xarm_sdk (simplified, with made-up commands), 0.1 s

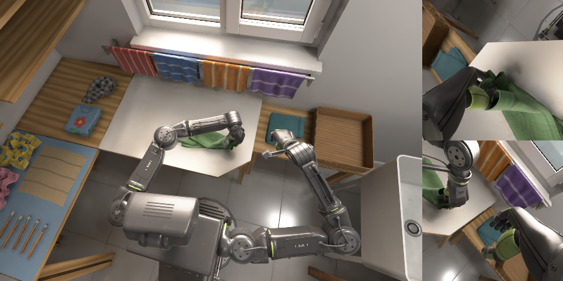R 449 -292 1036, 1 1 -100, 94 34 1, 50, tips 15 14 124, 21 79 125, 4 79 125, -12 80 122, -27 82 109. L 511 -78 864, 15 53 -84, 9 84 54, 0, tips 24 -61 113, 21 -73 125, 5 -38 121, -13 -52 122, -27 -53 109. Base. Camera 80 -161 1887, 36 16 -92, 24 -97 -7
right.set_servo_cartesian([448.8, -292.5, 1035.6, 179.2, -0.4, 109.7])
right.set_gripper_position(444)
right.move_thumb(15.0, 14.1, 124.3)
right.move_index(21.1, 79.3, 125.2)
right.move_middle(4.1, 79.3, 125.2)
right.move_ring(-12.5, 80.0, 121.7)
right.move_little(-27.2, 81.6, 108.8)
left.set_servo_cartesian([510.7, -78.2, 864.3, 147.2, 4.3, 171.1])
left.set_gripper_position(0)
left.move_thumb(23.8, -60.6, 113.3)
left.move_index(20.8, -73.1, 124.9)
left.move_middle(4.9, -38.5, 120.7)
left.move_ring(-12.6, -51.9, 121.8)
left.move_little(-27.2, -53.4, 109.4)
base.move(0.0, 0.0, 0.0)

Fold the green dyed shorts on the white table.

right.set_servo_cartesian([448.7, -292.6, 1035.7, 179.2, -0.4, 109.7])
right.move_thumb(15.1, 14.2, 124.3)
right.move_index(21.2, 80.0, 125.5)
right.move_middle(3.6, 79.9, 125.5)
right.move_ring(-12.0, 79.8, 121.6)
right.move_little(-27.1, 81.7, 108.8)
left.set_servo_cartesian([511.0, -96.4, 851.4, 145.2, 4.4, 173.5])
left.move_thumb(20.3, -72.7, 104.9)
left.move_index(20.1, -56.8, 120.0)
left.move_middle(5.5, -34.4, 117.5)
left.move_little(-27.1, -53.4, 109.4)
base.move(-0.2, 0.1, 0.0)
